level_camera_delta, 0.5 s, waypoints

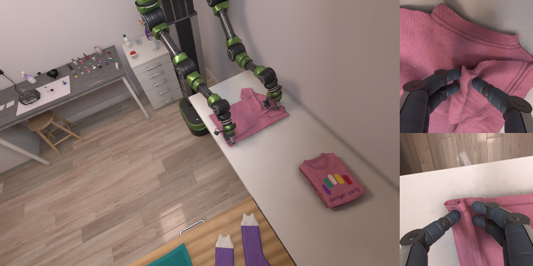R 38 984 567, 4 100 -8, -40 9 91, 16, tips 0 -17 144, 12 17 146, -12 15 146. L 327 981 792, 0 100 0, 72 0 -70, 15, tips 0 17 144, 12 -16 146, -12 -16 146. Base. Camera 1009, -12 83 54, 99 15 0

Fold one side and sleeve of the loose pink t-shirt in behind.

R497500507500500500530t500486501i500514501m500516500 L494500506500500500532t500516501i500484501m500484501 B500500500
